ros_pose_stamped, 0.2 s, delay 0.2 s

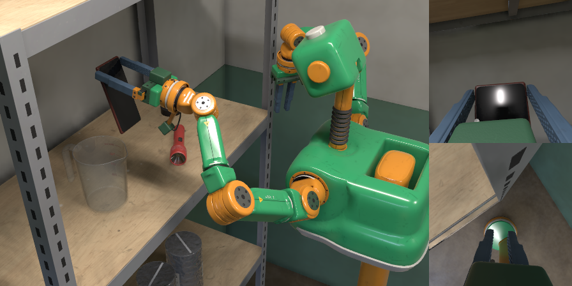R 275 -182 62, 13 -10 -99, -64 -76 -1, 20. L 491 257 320, 98 4 19, 4 -100 -4, 77. Camera -247 1095 847, 42 -72 -55, -87 -49 -2
right_pose: {position: {x: 0.2746, y: -0.1818, z: 0.0622}, orientation: {x: 0.936, y: -0.342, z: 0.077, w: 0.024}}
right_gripper: {position: 0.0197}
left_pose: {position: {x: 0.4907, y: 0.2573, z: 0.3199}, orientation: {x: -0.638, y: 0.002, z: -0.770, w: 0.030}}
left_gripper: {position: 0.0767}

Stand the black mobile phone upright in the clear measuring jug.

right_pose: {position: {x: 0.2746, y: -0.1808, z: 0.0624}, orientation: {x: 0.936, y: -0.342, z: 0.076, w: 0.024}}
left_pose: {position: {x: 0.5102, y: 0.3261, z: 0.3126}, orientation: {x: -0.608, y: -0.054, z: -0.790, w: 0.066}}
left_gripper: {position: 0.0730}
